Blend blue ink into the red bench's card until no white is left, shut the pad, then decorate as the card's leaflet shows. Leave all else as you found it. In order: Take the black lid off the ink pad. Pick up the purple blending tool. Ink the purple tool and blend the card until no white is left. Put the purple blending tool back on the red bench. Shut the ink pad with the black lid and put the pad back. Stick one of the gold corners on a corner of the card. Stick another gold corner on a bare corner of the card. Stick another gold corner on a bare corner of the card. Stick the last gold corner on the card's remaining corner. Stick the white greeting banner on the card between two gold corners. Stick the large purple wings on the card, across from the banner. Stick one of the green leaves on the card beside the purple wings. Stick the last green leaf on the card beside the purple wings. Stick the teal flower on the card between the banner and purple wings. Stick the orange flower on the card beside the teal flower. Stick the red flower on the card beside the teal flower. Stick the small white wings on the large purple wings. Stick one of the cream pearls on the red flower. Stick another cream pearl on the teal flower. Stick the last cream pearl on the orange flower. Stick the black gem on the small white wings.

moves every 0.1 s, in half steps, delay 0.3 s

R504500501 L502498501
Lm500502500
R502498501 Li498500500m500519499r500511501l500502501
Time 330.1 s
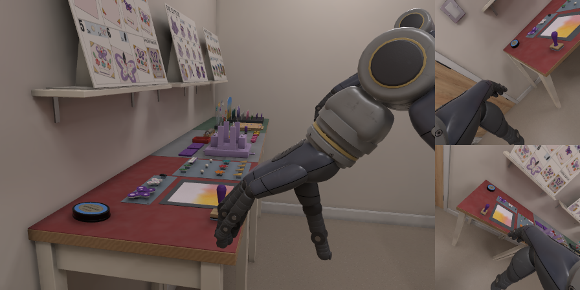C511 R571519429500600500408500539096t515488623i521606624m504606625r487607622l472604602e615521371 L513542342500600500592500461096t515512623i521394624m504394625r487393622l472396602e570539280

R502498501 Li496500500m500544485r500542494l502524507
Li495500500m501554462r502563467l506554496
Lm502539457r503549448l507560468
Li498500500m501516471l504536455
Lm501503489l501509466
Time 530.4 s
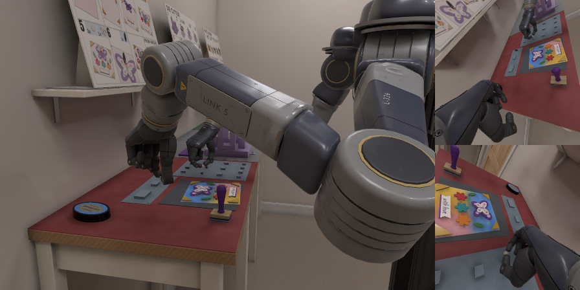C511 R487565499500600500421500438001t518534606i519556608m506544569r490540561l479539555e566556501 L470540393500600500547500411012t518472607i517433608m506457574r490460566l478461559e531517318

R528500389498494499500m500500497l500501498
R529500390498494499500
R527502397500494500500t500503498i501495497m500501498r499501499l500501499
R524504413500494500500
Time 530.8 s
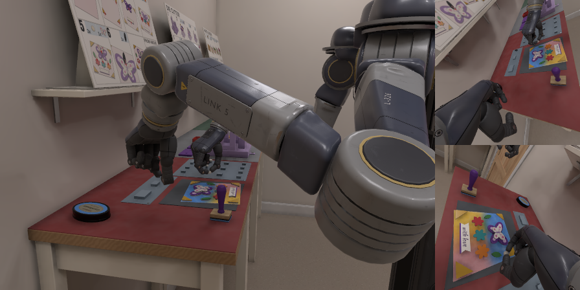C511 R492564476500600500424501435001t518534606i519556609m506544565r490540558l479539553e570559494 L470540393500600500547500411012t518472607i517433608m506457574r490460566l478461559e531517318

R519508437
R511514464r500502499l500501499
R507514485
R503508497
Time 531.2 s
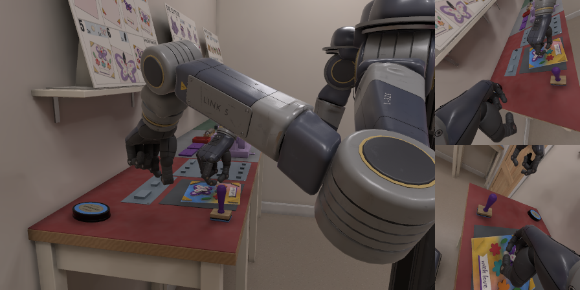C511 R498565455501600501427501431001t518534606i519556609m506545563r490541557l479540552e572560489 L470540393500600500547500411012t518472607i517433608m506457574r490460566l478461559e531517318

hold
hold
hold
hold
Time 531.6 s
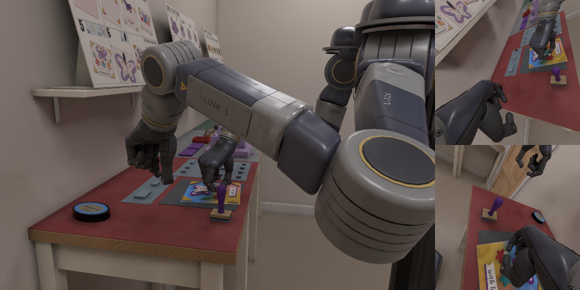C511 R499567451501600500427501431001t518534606i519556609m506545563r490543556l478541551e574561488 L470540393500600500547500411012t518472607i517433608m506457574r490460566l478461559e531517318

hold
R501498504
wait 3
R504508501499498502500
R504518501
R504522501499500502500
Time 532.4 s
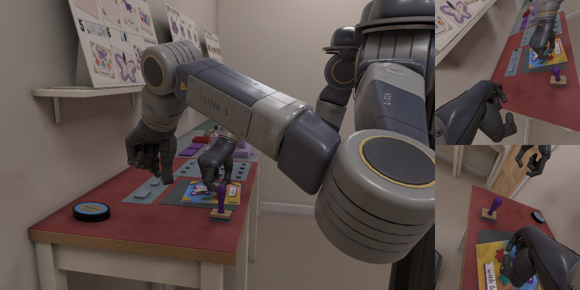C511 R498567452501600500427501431001t518534606i519556609m506545563r490543556l478541551e574561488 L470540393500600500547500411012t518472607i517433608m506457574r490460566l478461559e531517318

R504520501499500502500
R502512501
hold
hold
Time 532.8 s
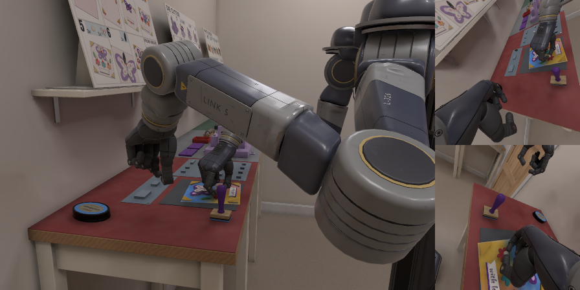C511 R499570452500600500428500431001t518534606i519556609m506545563r490543556l478541551e577561487 L470540393500600500547500411012t518472607i517433608m506457574r490460566l478461559e531517318

R502500501t500502499i501497498
R502498501t500500501i500499500
R502494501t500498500i500501500
R504488501t500497500i499503500
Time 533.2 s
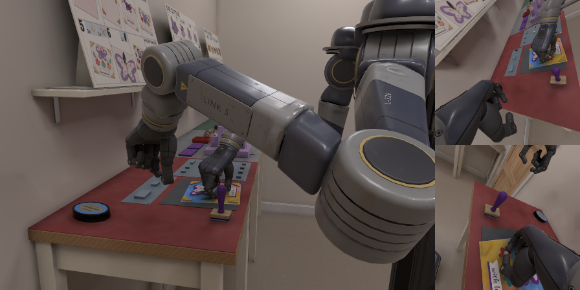C511 R499571452499600500428499431001t518534606i519556608m506545563r490543556l478541551e579561487 L470540393500600500547500411012t518472607i517433608m506457574r490460566l478461559e531517318

R505484504503500497500t500495500i499507500m500500501r500500501l500500501
R508482507506500494500t499499500m500499505r500499502l500499503
R513490512512500489500m500498507r500498506e472494517
R516498515513500485500m500499507r500499504l501498505
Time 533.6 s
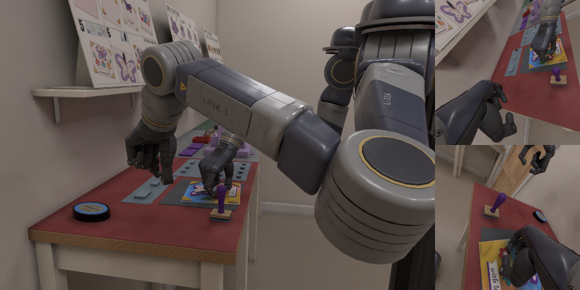C511 R499570452500600500428500431005t518531606i518558608m506545563r490543556l478541551e578561487 L470540393500600500547500411012t518472607i517433608m506457574r490460566l478461559e531517318

R513504512509500490500m500500506l500500503
R507506504506500495500i500500499r500500502l500500503
R504508501
R502506501r500500502l501500502
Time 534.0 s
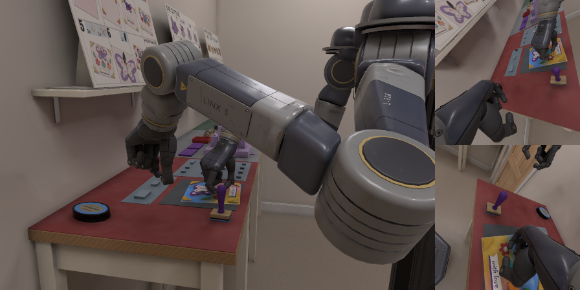C511 R501568454508599508428511431007t517531606i518563608m506543571r490541561l478539556e572560490 L470540393500600500547500412012t518472607i517433608m506457574r490460566l478461559e531517318

Rr500500502
Rr500500502
Ri500501501l500499501
Rr500499501
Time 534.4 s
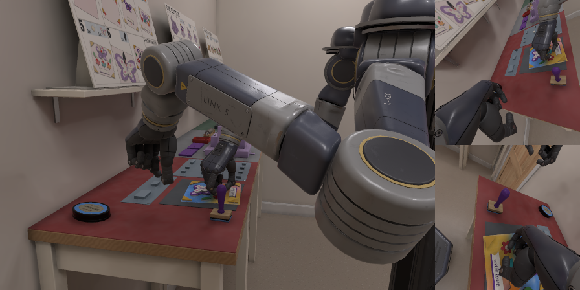C511 R502570454509599510428513432007t517531606i518562607m506543574r490541564l479540558e572560490 L470540393500600500547500411012t518472607i517433608m506457574r490460566l478461559e531517318

R503500503r500499501
R503486503i499501502
R501472511
R493468544498502501500
R488472582495504503500i500499499
R483484612494504505500
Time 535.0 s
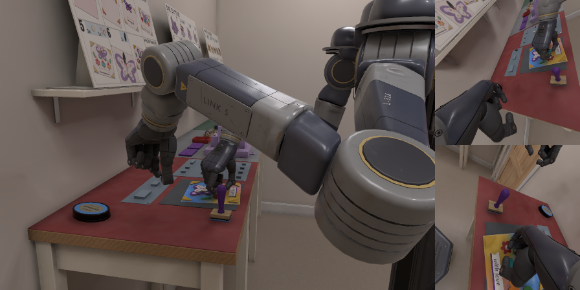C511 R502569455510599510428514432007t517531606i518563608m506543574r490540566l478539559e572560490 L470540393500600500547500411012t518472607i517433608m506457574r490460566l478461559e531517318

R479494625496504507500
R477500631496506507500
R479502632494506505500
R479500630494506505500
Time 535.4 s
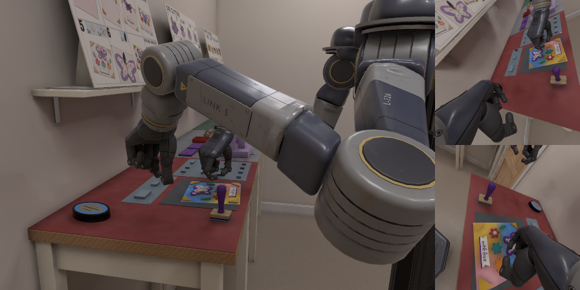C511 R499563470508599507427510433007t517531606i518563608m506543574r490540566l478539559e570559493 L470540393500600500547500412012t518472607i517433608m506457574r490460566l478461559e531517318

R478500627496506507500
R478502619498506508500
R483504604498504506500
R489512570
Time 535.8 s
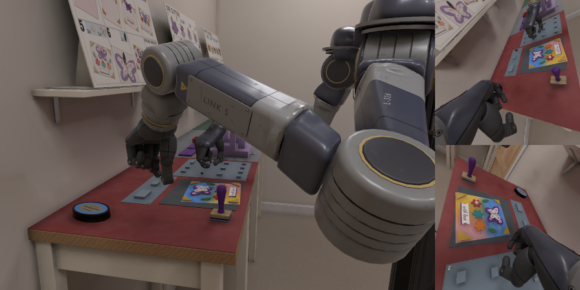C511 R494563498504600502423504436007t517531606i518563608m506543574r490540566l478539559e568557500 L470540393500600500547500412012t518472607i517433608m506457574r490460566l478461559e531517318

R495516536499502502500
R500512513
hold
hold
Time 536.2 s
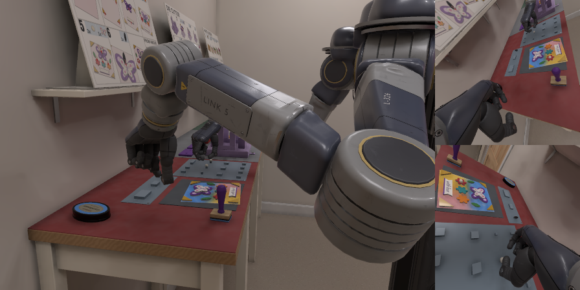C511 R489565520500600500422500438007t517531606i518563608m506543574r490540566l478539559e564553508 L470540393500600500547500412012t518472607i517433608m506457574r490460566l478461559e531517318

hold
hold
hold
hold
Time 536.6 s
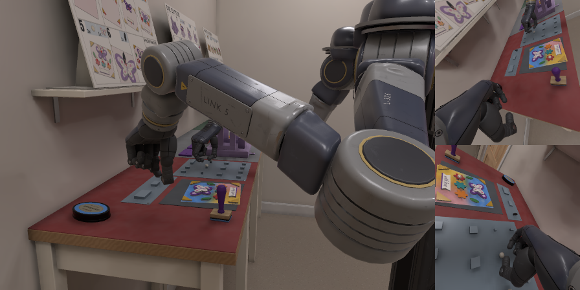C511 R489567522499600500421499439007t517531606i518563608m506543574r490540566l478539559e565553508 L470540393500600500547500411012t518472607i517433608m506457574r490460566l478461559e531517318

R501500498
hold
R502498499
hold
R502500501
R502508501
